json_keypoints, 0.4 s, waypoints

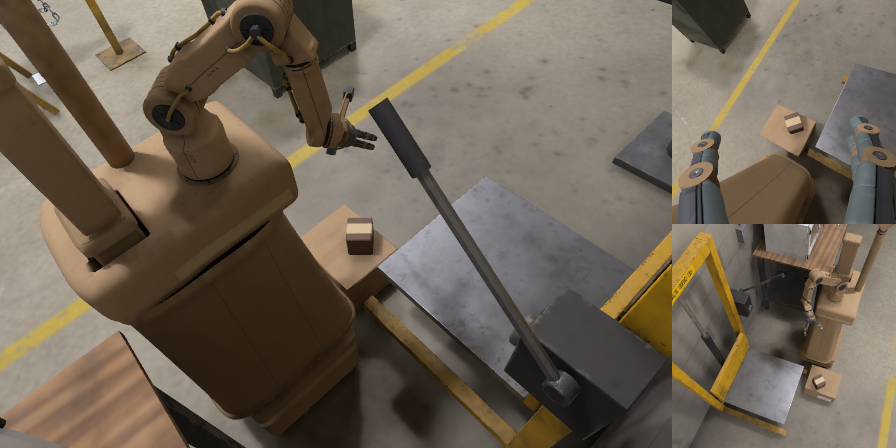R 338 -68 929, 52 47 -72, 51 -84 -18, 106, tips 0 -64 122, 10 62 123, -10 62 123. Camera -92 -675 1619, 30 51 -80, 76 -64 -12
{"arm": {"points": [275.8, -123.6, 1015.2, 306.0, -14.6, 940.5, 370.0, -120.6, 917.7], "thumb": [0.0, -63.6, 122.2], "index": [9.7, 62.4, 123.3], "middle": [-9.7, 62.4, 123.3]}}

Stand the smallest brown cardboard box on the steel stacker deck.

{"arm": {"points": [358.0, -41.4, 914.6, 367.7, 60.7, 826.1, 447.9, -35.5, 813.4], "thumb": [0.0, -63.4, 122.3], "index": [9.7, 62.3, 123.3], "middle": [-9.7, 62.3, 123.3]}}
